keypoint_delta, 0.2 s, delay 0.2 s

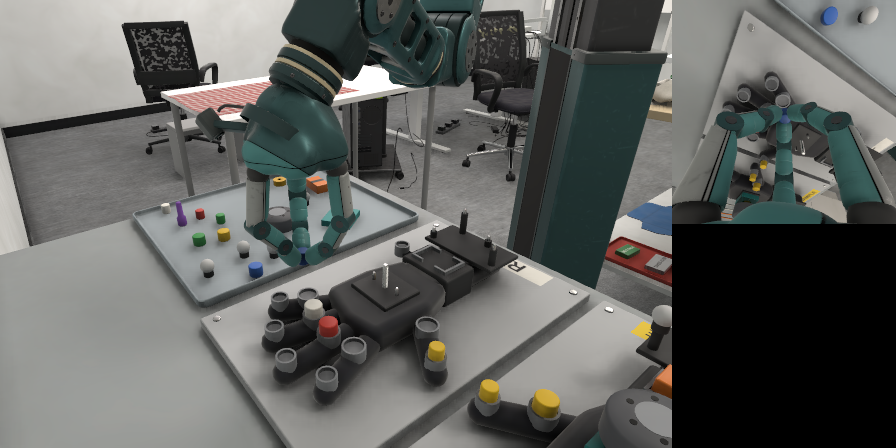R -40 235 391, 0 100 1, 79 0 61, 7, tips 0 -11 152, 11 7 152, -10 6 152. Base. Camera 332, -1 47 88, 100 3 0

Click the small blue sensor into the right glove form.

R519499410507500497493500498t500518490i477486484m522488484 B500500500
